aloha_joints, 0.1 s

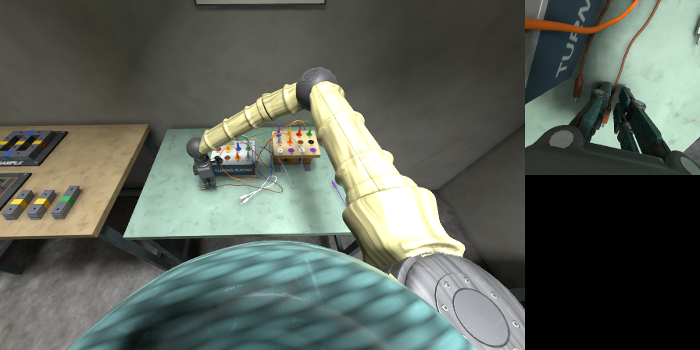R joints 92 13 58 91 97 59 166, 702 76 31, -7 0 -100, -100 5 7, 16. Torso joints 789. Base. Head -16 53. Camera 122 -21 809, 58 -17 -80, -28 -96 0
[1.605, 0.235, 1.007, 1.580, 1.685, 1.030, 2.901, 0.14, 0.789, 0.000, 0.000, 0.000, -0.279, 0.924]

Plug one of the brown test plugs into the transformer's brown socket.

[1.593, 0.231, 1.001, 1.572, 1.676, 1.021, 2.903, 0.14, 0.789, 0.000, 0.000, 0.000, -0.278, 0.924]
